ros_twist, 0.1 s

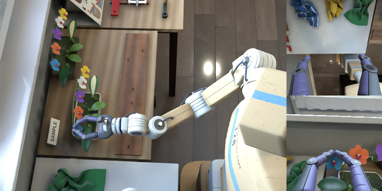R 659 -135 210, 98 -2 -20, -2 -100 -1, 0, tips 0 -8 146, 0 7 146. L 450 282 388, 1 0 -100, 0 -100 0, 126, tips 0 75 146, 0 -74 147. Base. Camera 322 420 1664, 6 -43 -90, -100 -3 -5

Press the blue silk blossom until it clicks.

right_twist: {linear: {x: 0.000, y: 0.000, z: 0.000}, angular: {x: 0.00, y: 0.00, z: 0.00}}
right_gripper: {position: 0.000}
right_thumb: {thumb_x: 0.000, thumb_y: 0.000, thumb_z: 0.000}
right_index: {index_x: 0.000, index_y: 0.006, index_z: 0.015}
left_twist: {linear: {x: 0.000, y: 0.000, z: 0.000}, angular: {x: 0.00, y: 0.00, z: 0.00}}
left_gripper: {position: 0.126}
left_thumb: {thumb_x: 0.000, thumb_y: 0.000, thumb_z: 0.000}
left_index: {index_x: 0.000, index_y: 0.000, index_z: 0.000}
cmd_vel: {linear: {x: 0.000, y: 0.000}, angular: {z: 0.00}}
